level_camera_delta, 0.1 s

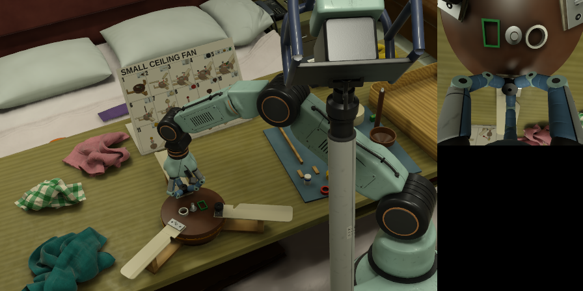R -173 1213 1212, 0 100 0, -100 0 5, 20, tips 0 -19 132, 16 8 132, -15 10 132. Base. Camera 1290, -4 65 76, 100 6 0

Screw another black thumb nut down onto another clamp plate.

R501500501500556500485t500504498i491497495m508493495 B500500500
